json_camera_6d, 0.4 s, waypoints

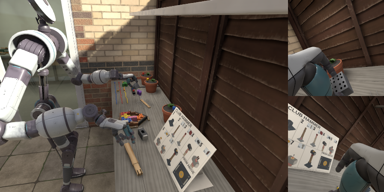R -94 251 932, 41 89 20, 84 -28 -46, 36, tips 22 19 153, 22 96 155, 8 54 93. L -99 -119 1761, 46 72 52, -60 69 -41, 28, tips 21 -25 153, 22 -90 155, 9 -55 79. Base. Camera 1571, 2 -91 -42
{"right": {"position": [-0.094, 0.251, 0.932], "rotation": [0.355, -0.351, 0.867, 0.842, -0.283, -0.459], "gripper": 0.036, "thumb": [0.022, 0.019, 0.153], "index": [0.022, 0.096, 0.155], "middle": [0.008, 0.054, 0.093]}, "left": {"position": [-0.099, -0.119, 1.761], "rotation": [0.649, 0.126, -0.750, -0.604, 0.685, -0.407], "gripper": 0.028, "thumb": [0.021, -0.025, 0.153], "index": [0.022, -0.090, 0.155], "middle": [0.009, -0.055, 0.079]}, "base": [0.000, 0.000, 0.000]}

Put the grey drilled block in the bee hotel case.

{"right": {"position": [-0.094, 0.250, 0.932], "rotation": [0.354, -0.352, 0.866, 0.842, -0.284, -0.459], "gripper": 0.036, "thumb": [0.022, 0.019, 0.153], "index": [0.022, 0.096, 0.155], "middle": [0.008, 0.054, 0.093]}, "left": {"position": [-0.091, -0.055, 1.625], "rotation": [0.515, 0.284, -0.809, -0.775, 0.557, -0.298], "gripper": 0.013, "thumb": [0.022, -0.039, 0.150], "index": [0.024, -0.076, 0.152], "middle": [0.009, -0.055, 0.079]}, "base": [0.000, 0.000, 0.000]}
